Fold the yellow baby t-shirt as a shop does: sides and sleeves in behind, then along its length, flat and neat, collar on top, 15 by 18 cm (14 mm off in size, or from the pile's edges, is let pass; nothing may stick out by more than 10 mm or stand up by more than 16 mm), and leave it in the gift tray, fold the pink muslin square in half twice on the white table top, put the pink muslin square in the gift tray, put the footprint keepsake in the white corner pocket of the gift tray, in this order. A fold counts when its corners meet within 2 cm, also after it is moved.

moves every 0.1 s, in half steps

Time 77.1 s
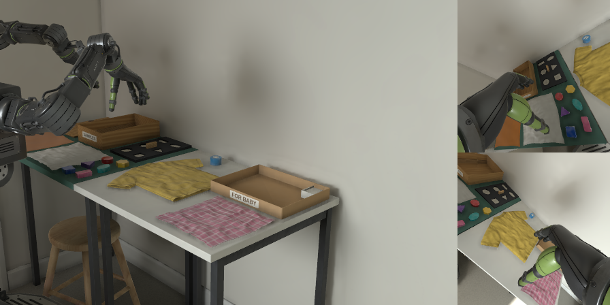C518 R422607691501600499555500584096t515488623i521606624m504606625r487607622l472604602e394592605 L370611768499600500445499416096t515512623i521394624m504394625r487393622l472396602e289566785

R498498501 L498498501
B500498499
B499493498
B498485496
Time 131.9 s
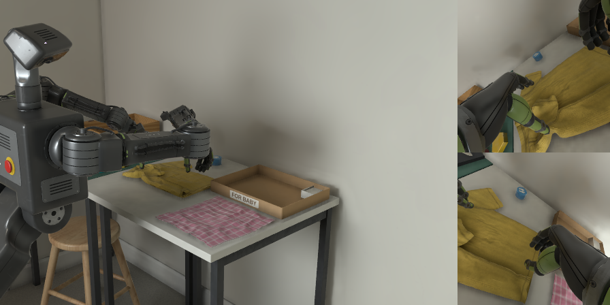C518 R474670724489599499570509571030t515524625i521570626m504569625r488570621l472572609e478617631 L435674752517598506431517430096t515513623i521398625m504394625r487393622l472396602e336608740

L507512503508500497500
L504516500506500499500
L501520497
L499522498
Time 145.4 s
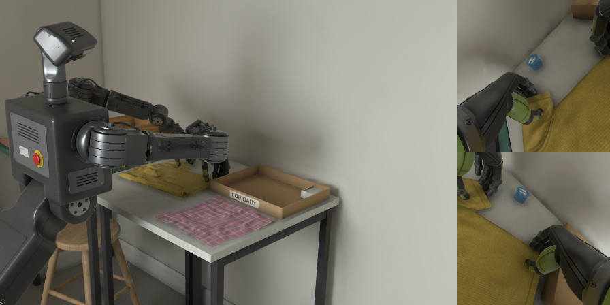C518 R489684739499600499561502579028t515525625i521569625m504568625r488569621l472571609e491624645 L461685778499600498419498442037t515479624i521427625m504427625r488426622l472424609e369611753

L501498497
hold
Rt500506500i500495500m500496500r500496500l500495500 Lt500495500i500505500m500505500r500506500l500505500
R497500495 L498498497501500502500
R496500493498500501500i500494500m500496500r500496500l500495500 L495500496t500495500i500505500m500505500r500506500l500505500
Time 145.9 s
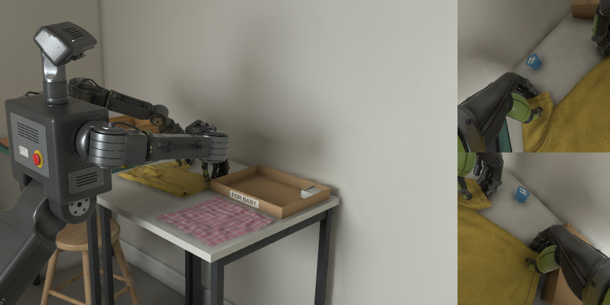C518 R489684739499600498561502579021t515529625i521564626m504565625r488566621l472567609e491624645 L461685778498600499419498442029t515475624i521431625m504431625r488431622l472429609e369611753

R499502494497500502500t500506500i500494500m500496501r500496500l500495500 L497500495499500503500t500495500i500505500m500505500r500506500l500505500
R497500495t500505500i500494500m500496500r500496500l500495500 L495500496i500505500m500505500r500506500l500505500
R496500493498500501500t500506500i500494500m500495500r500496500l500496500 L495498496t500495500i500505500m500505500r500506500l500505500
R496502493498500501500t500506500i500494500m500495500r500496500l500496500 L495498496498500501500t500495500i500505500m500505500r500506500l500505500
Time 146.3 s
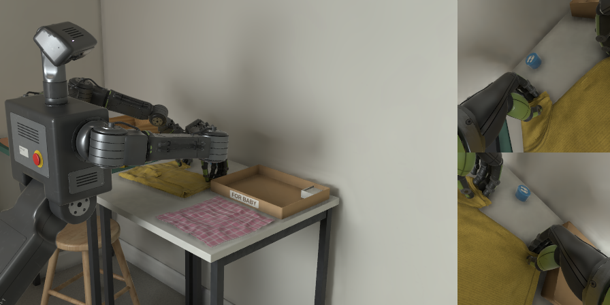C518 R488684738498600497561504579009t515535625i521558626m504560625r488561621l472562609e491624645 L460685778497600498419496442018t515470625i521437625m504437625r488438622l472435609e369611753

R497500492498500501500t500506500i500494500m500495500r500496500l500496500 L496500493t500495500i500505500m500505500r500506500l500506500
R497502492497500502500t500507500i500493500m500495500r500495500l500496500 L496500493t500495500i501505500m500505500r500506500l500506500
R499502494t500507500i500493499m500494500r500495500l500496500 L494498494499500503500t500495500i501506500m500505500r500506499l500506500
R497502495498500501500t500508499i500493498m500494500r500495500l500496500 L495498496t500495500i500506500m500505500r500506499l500506500
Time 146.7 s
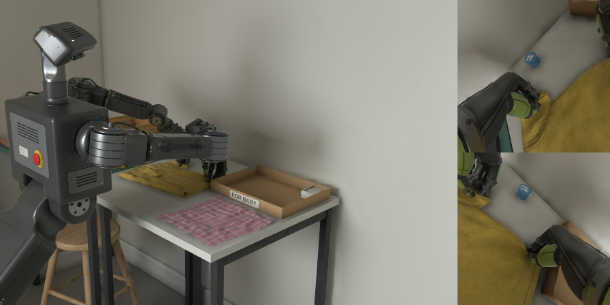C518 R487684737496600495561506579000t515539626i522553627m504554626r488555621l472556609e491624645 L459685777496600497419495442006t515464625i521444626m504444625r488446622l472442609e368611754

R497502495t500505499m500494499r500495500l501495500 L497498495t500495500i500506500m500505500r500506500l500506500
Rt500503498i499496499m500493499r500495500l501495500 L494498494498500501500t500494500i500506500m500505500l501506500
Rt500510497i499494498m500497498r500494500l500495500 L494498494t500494500i500507499m500506500r500504500l501506500
R500502496t501519493i498489496m501496497 L494500494499500503500t500492499i500507498m500506499
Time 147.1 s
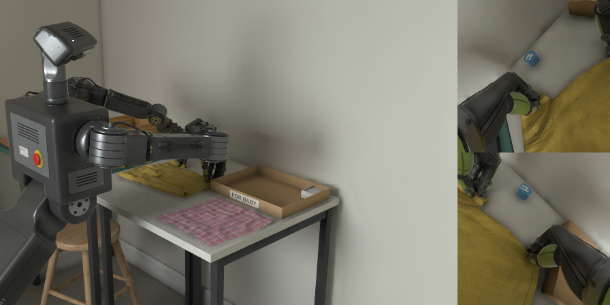C518 R487684737496600495561506579000t515538626i522552626m504551626r487548622l472550609e491624645 L458685776495600496419494442000t515462626i522448626m504448627r487452622l472450610e368610754

Rt502527490i498486494m501495496l500498500 L497500495t500493499i499505499m500502499
Rt502527489i498485494 Lt501486495i498509496m501504497
Lt502478492i498514495m501506497
Lt503473488i498516493m501508496
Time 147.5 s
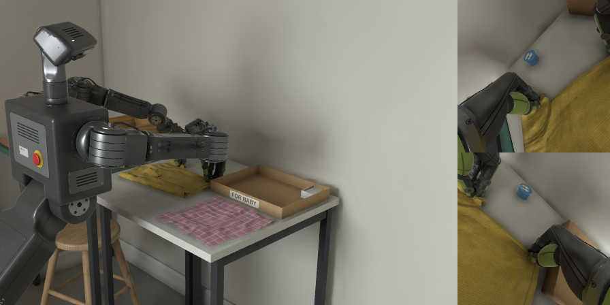C518 R487684737496600495561507579000t514540626i519553626m504552626r488547622l472549609e491624645 L457685776494600496419493442000t515462626i522449626m504449626r487453622l473451610e368610754

Rm500493497
Lt503473489
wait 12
R500496496 L499492498501500497500
R499492494503500501500e506490494 L498486497
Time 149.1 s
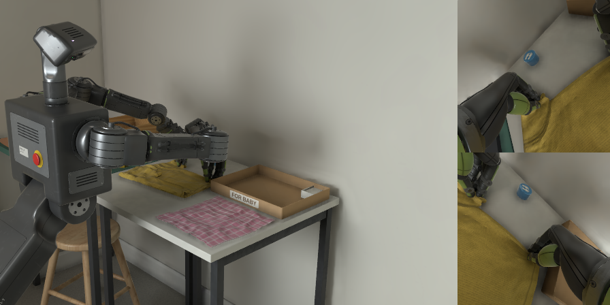C518 R487684737496600495561507579000t514540626i519553626m504552626r488547622l472549609e491624645 L457685776494600496419493442000t514461625i521448626m504449626r487453622l473451610e367610754

R499488494504500500500 L497478495501498497500
R497484492506500499500 L496474493501498497500
R497482492506500499500 L496472493501498494500e489486502
R497484492508498497500 L495472491501498494500e487482501
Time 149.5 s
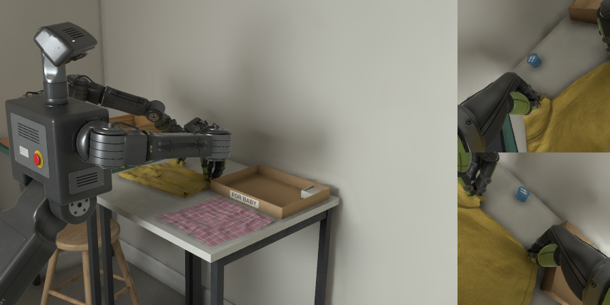C518 R487681736497600499561503579000t514540626i519553626m504552626r488547622l472549609e493622642 L457680775497600496419496441000t514461625i521448626m504449626r487453622l473451610e365608754

R495486491507498496500 L492470486502496492500
R494488490507498496500 L488470484502496492500
R493490488508500497500 L487470482502496492500
R493492488508500497500 L485472479502494492500
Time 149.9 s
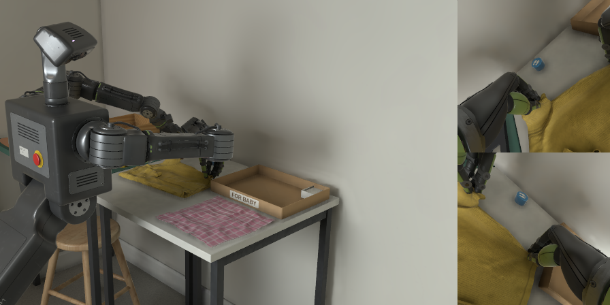C518 R485679734499600504560497580000t514540626i519553626m504552626r488547622l472549609e495622639 L455674772503600498421501439000t514461625i521448626m504449626r487453622l473451610e359605755

R493492488507498496500 L484476477504494491500
R494494490507498496500 L482480476504496491500
R494496490507498496500 L481484477505496492500
R494496490507498496500 L482486476505494492500
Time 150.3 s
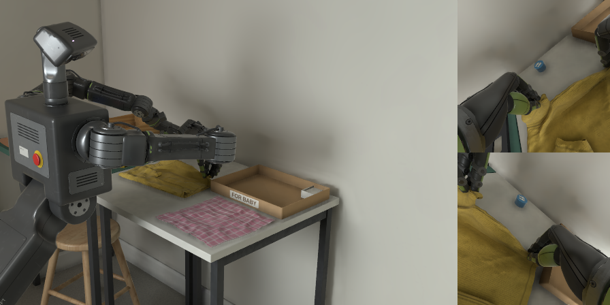C518 R484678733502600509559491580000t514540626i519553626m504552626r488547622l472549609e496622637 L451670768510599501424508436000t514461625i521448626m504449626r487453622l473451610e352604755

R495494489508498497500 L482488476503494493500
R495496489508498497500 L482490476504496495500
R495496491507498496500 L482492476504496495500e486496500
R495498491505498497500 L484494477504496495500
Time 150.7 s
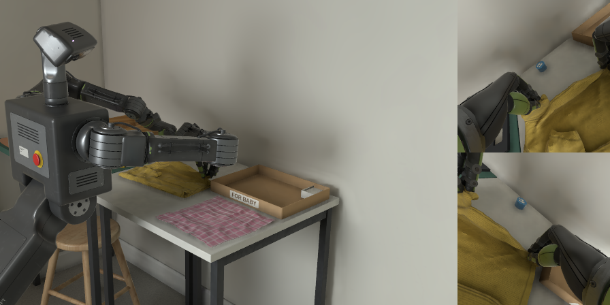C518 R483678731505599515557485581000t514540626i519553626m504552626r488547622l472549609e498623634 L447668763515599505427514433000t514461625i521448626m504449626r487453622l473451610e348604756

R495498491503498498500 L487494482504498495500
R497498495503498498500 L491496485
R498498497 L494496490501500497500
hold
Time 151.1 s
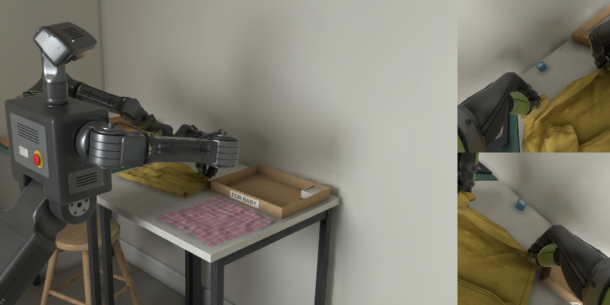C518 R482678730506598517556483581000t514540626i519553626m504552626r488547622l472549609e498624632 L445667760518598507428517433000t514461625i521448626m504449626r487453622l473451610e345605755

L499498498500500500500
hold
L501498497
hold
L501498497
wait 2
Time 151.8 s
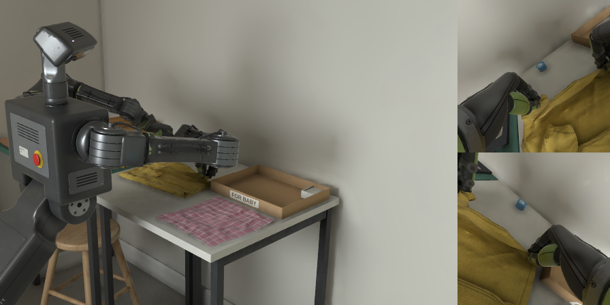C518 R482678730506598517556483581000t514540626i519553626m504552626r488547622l472549609e498624632 L445667760518598507428517433000t514461625i521448626m504449626r487453622l473451610e346605756

R498498497502500499500 L497498492502498499500
R496498493503500498500 L492498486503498498500
R496498490503500498500 L487500482503498498500
R496498490503500498500 L486500481504496495500
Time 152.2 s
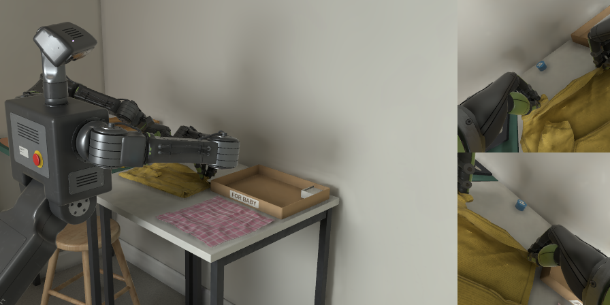C518 R482678729507598519556481581000t514540626i519553626m504552626r488547622l472549609e499625631 L444668758518598508429519432000t514461625i521448626m504449626r487453622l473451610e344606756

R495498491505498497500 L485502479504496495500
R494498490505498497500 L484504477504496495500
R494498490505498497500 L484504477504496495500
R494500490507500496500 L482504476507494496500
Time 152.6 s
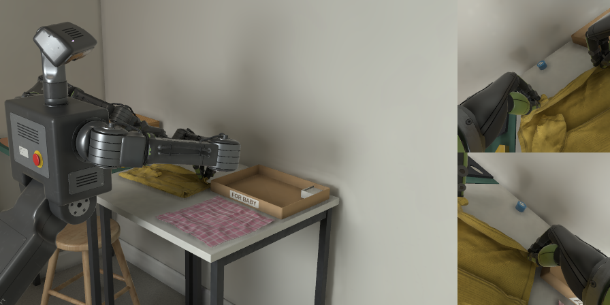C518 R481678728509597522554477581000t514540625i519553626m504552626r488547622l472549609e499626630 L441669754522597512432524431000t514461625i521448626m504449626r487453622l473451610e342608756

R494500490507500496500 L482508476507494496500
R494500490505498497500 L484512474506496494500e498512501
R494502490505498497500 L484516477504494495500e501512502
R494502490507498496500 L485518479504494495500e504514502
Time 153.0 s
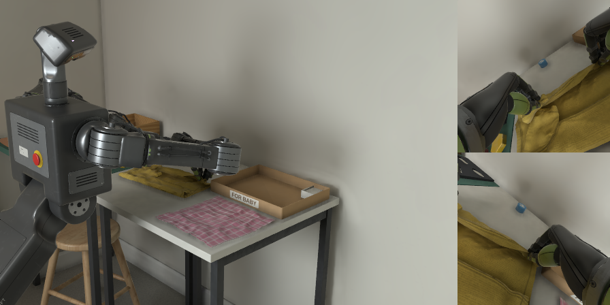C518 R479678726511596527552471580000t514540625i519553626m504552626r488547622l472549609e500628628 L437672749525595518437530429000t514461625i521448626m504449626r487453622l473451610e342611756

R494504490507498496500 L486518481505496497500
R495504489505500497500 L487518482503496498500
R496504490503500498500 L492516486503498498500
R495506491 L494516487502498499500
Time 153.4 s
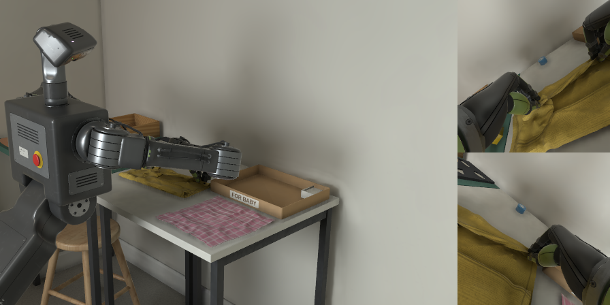C518 R478680725513594531551467579000t514540625i519553626m504552626r488547622l472549609e500630626 L434676746527594521439533428000t514461625i521448626m504448626r487453622l473451610e343615756

R496508493502500499500e498500501 L494514490502498499500
R497506495502500499500 L495512491
L497506495
R498500497
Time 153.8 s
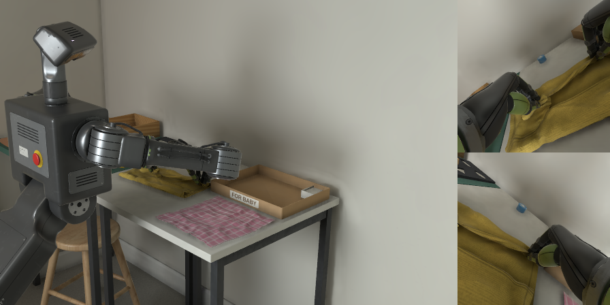C518 R477681724514594531551466579000t514540625i519553626m504552626r488547622l472549609e500630625 L434678745527594522440534428000t514461625i521448626m504448626r487453622l473451610e344617756

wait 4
L500498500
L498498501
hold
R499498498
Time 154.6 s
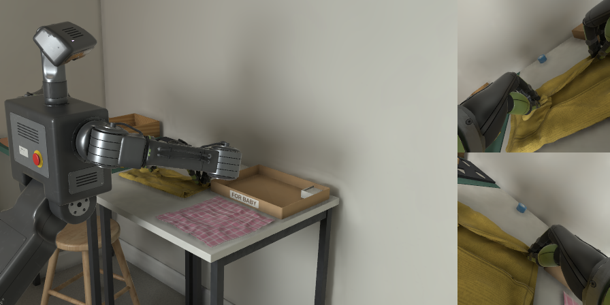C518 R477681724514594531551466579000t514540625i519553626m504552626r488547622l472549609e500630625 L433678745527594522440534428000t514461625i521448626m504448626r487453622l473451610e343617756

R499498498502500499500
hold
hold
hold
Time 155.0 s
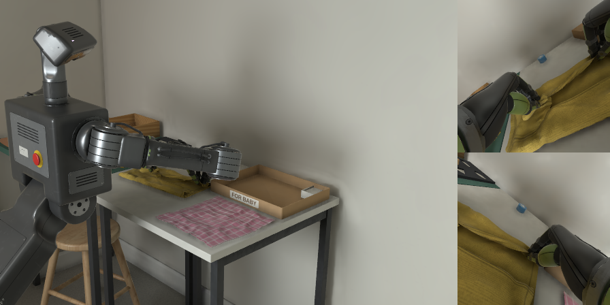C518 R477681724514594532551466579000t514540625i519553626m504552626r488547622l472549609e500631625 L433678745527594522440534428000t514461625i521448626m504448626r487453622l473451610e343617756

R502498499495500503500 L503498501497500502500
R503498501490500506500 L504500502493500507500
R503498505486500508500 L505502504487500510500
R503498505485500509500 L507502507484500512500
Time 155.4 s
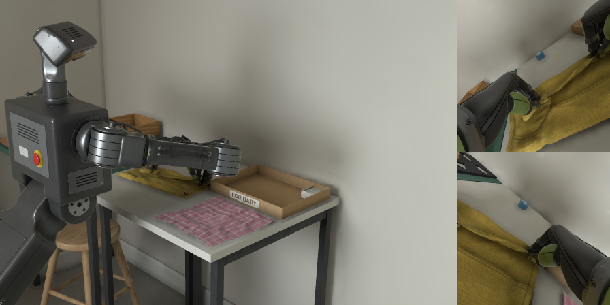C518 R478681724509597524552475581000t514540625i519553626m504551626r488547622l472549609e500629627 L434679746522597515438525426000t514461625i521448626m504449626r487453622l473451610e344615756

R503498505486500508500 L507502507486500511500
R502498503490498506500 L505500504491500508500
R500498500493500504500 L500498500496500505500
L499498498
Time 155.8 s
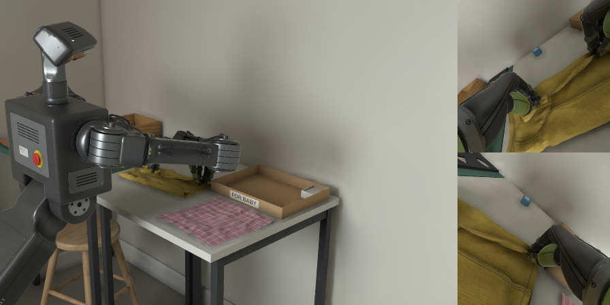C518 R478682725505598517553483583000t514540625i519553626m504551626r488547622l472549609e499626629 L435680747516598509437517424000t514461625i521448626m504449626r488453622l473451610e345613756

R499498498500500500500
hold
Rm501494497 Lt503474489
R501498497497500502500t503518493i501491496m501498498r500505500l499504501 L499498498497500502500t503483493i499510496m500503497r500496501l499496500
R499498498494500506500t501502497i502502499m500507499r499512501l499510501 L499498498494500506500t502498497i500497499m500493499r500489501l499491501
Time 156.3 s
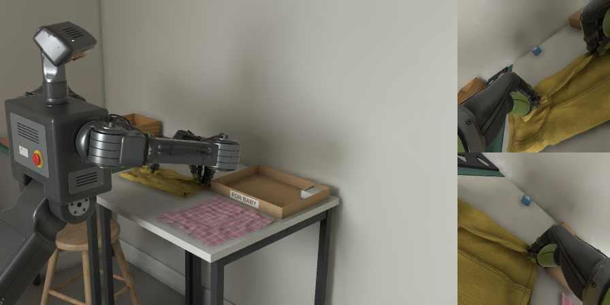C518 R478681725504599515554485583000t515540625i520554626m504553626r488549621l472551610e499626629 L435680747515599507437515424000t514461625i521448626m504448626r487450622l472449609e345613756

R499496498489502509500t501491499i501510500m500512500r500516500l500515500 L499496498489500509500t501510499i500487500m500488499r500485501l499484501
R498496497483504511500t500488499i500514500m500511500l501513500 L501496497485500514500t501512500i500488499m500487500r500489499l500485500
R498494497480504513500t500488500i500510499r500507500l501507499 L501496497482502516500t500512500i500489499r500492499
R497496499479502515500t500495500i500503499m500502500r500503500l501504500e492478521 L501496497480502517500t500505500i500496499m500497500r500495499l501496499e512476497
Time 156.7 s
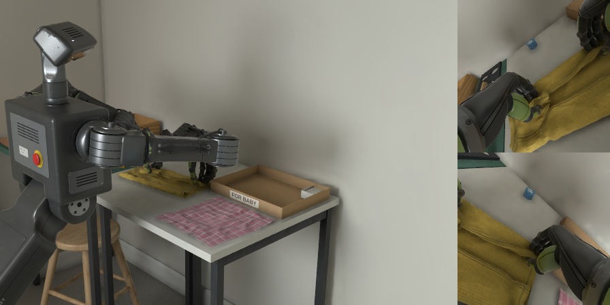C518 R478681724497600504556498583020t515530624i521565626m504564625r487563622l472565609e498623632 L434680746506600497435502424021t515471624i521436625m504435625r487437622l472433610e346610756

R499496498479502515500 L499496498482502516500t500501500i500499500
R498496497482502513500l500501500 L499496498482500513500
R498496497487502510500i500499500 L500496496487500510500
R496496498490502506500 L500496496493502507500t500496499r500504500l500504500
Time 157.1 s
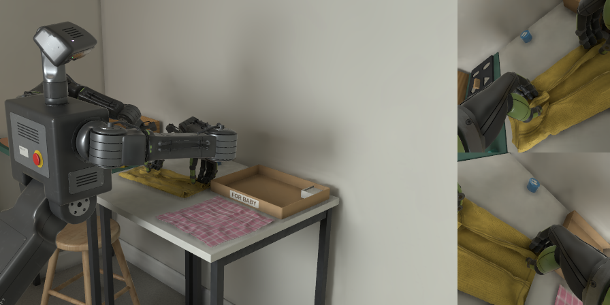C518 R477681724486599490557516581021t515529624i521564625m504564625r487565622l473567609e497621636 L434680745495599484436484425023t515472624i521434625m504434625r487434621l473432609e348607756

Lt501491499i500502500m500502500
L499498498498500501500t501489497i500503499
Lt501492498m500502499r500502500
Lt500498500m500502500r500502500l500502500
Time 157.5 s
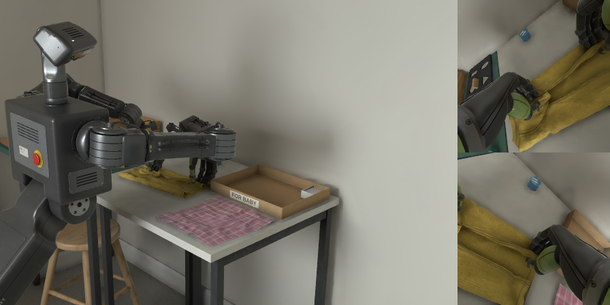C518 R477681724486598489557517580020t515529624i521564625m504564625r487565622l472567609e496620637 L434680745494598482436483426010t516462622i521437624m504437624r487439621l473437609e348607756

Lt499503501i500499500m500501500
Lt499504502i500498501
R502498499 Li500499501r500501500l500501500
R503500498 Lt500503501
Lt500506501i500499501m500497501r500494500l500494500
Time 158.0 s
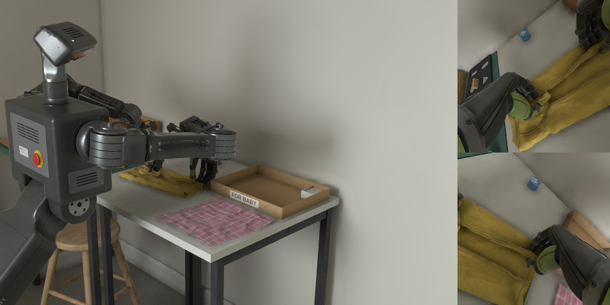C518 R477681724486598489557517580020t515529624i521564625m504564625r487565622l472567609e496620637 L434680745494598482436483426015t515466624i521436625m504437625r487440621l473438609e348607756

R501498497 Li500499500
Lm500498500
Lt500502500
hold
hold
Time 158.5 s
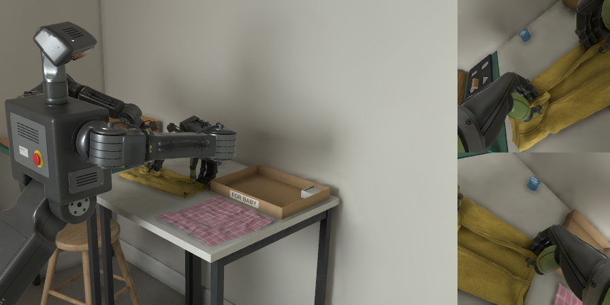C518 R477681724486598489557517580020t515529624i521564625m504564625r487565622l472567609e496620637 L434680745494598482436483426022t515472625i521435625m504435625r487434621l472432609e348607756

R498498497497500502500 L501498497498498504500
R498498497494500506500 L498498497493498507500
R498498497493500507500 L497498495489498509500
R499500494491500505500 L497498495489498509500
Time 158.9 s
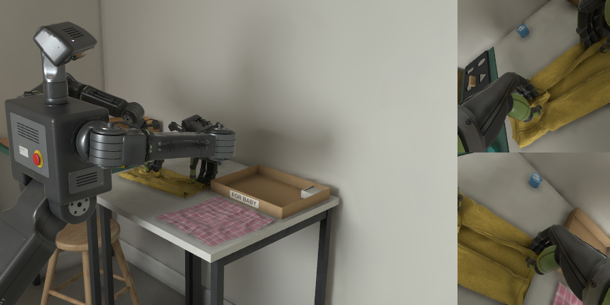C518 R477681723482597484557523579020t515529624i521564625m504564625r487565622l472567609e496620638 L433680745489597476438475426022t515472625i521435625m504435625r487434621l472432609e350607756

R496500493493500504500 L496498493491500508500
R496498493494500506500 L495496491491500508500
R495498491494500506500 L495496489493500507500
R496498490495500503500 L494496487494500506500
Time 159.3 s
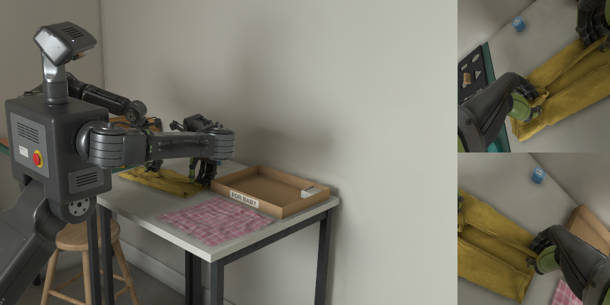C518 R476681722479596480556529578020t515529624i521564625m504564625r487565622l472567609e495620639 L432679743485594471439467427022t515472625i521435625m504435625r487434621l472432609e351606756

R496498490495500503500 L492498486494500506500
R494498490495500503500 L489498486493500504500
R492498491497500502500 L489498486493500504500
R492498491497500502500 L489498486494500506500
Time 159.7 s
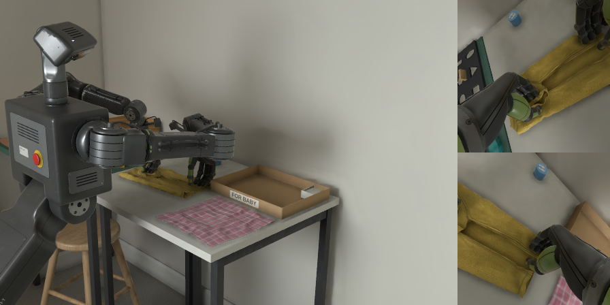C518 R475681720477594477555533577020t515529624i521564625m504564625r487565622l472567609e495620639 L429679740481592465441461429022t515472625i521435625m504435625r487434621l472432609e351606756

R494496490497500502500 L489498486
R493496488 L489496483498500501500e497492499
R493498488 L489496483
R493498488 L489498483
